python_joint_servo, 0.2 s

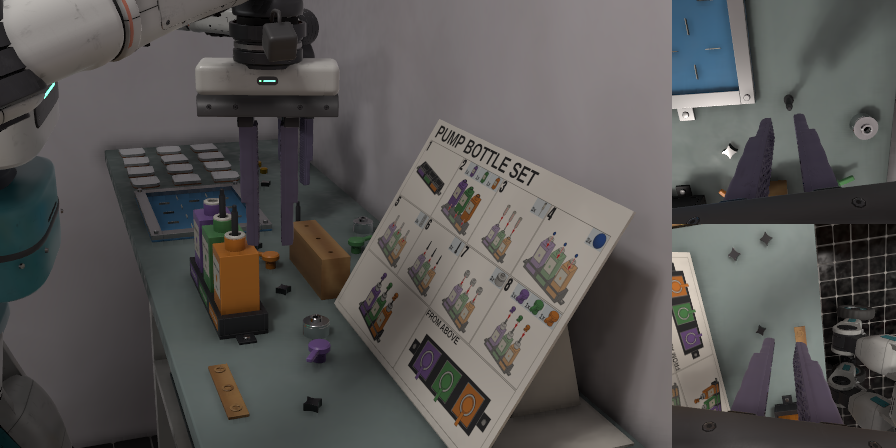R joints 129 65 -107 110 -69 102 -37, 390 -320 229, 0 0 -100, -99 14 0, 21. L joints 103 52 -105 90 -81 86 -40, 504 308 97, 0 0 -100, 98 22 0, 23. Torso joints 327. Base. Camera 307 -1092 509, 18 93 -33, 98 -18 2
right.servo_j([2.248, 1.131, -1.871, 1.922, -1.199, 1.772, -0.648])
right.gripper.move(0.021)
left.servo_j([1.805, 0.900, -1.828, 1.568, -1.422, 1.500, -0.706])
left.gripper.move(0.023)
torso.move(0.327)
base.move(0.000, 0.000, 0.000)

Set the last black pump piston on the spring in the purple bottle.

left.servo_j([1.763, 0.906, -1.840, 1.549, -1.452, 1.456, -0.727])
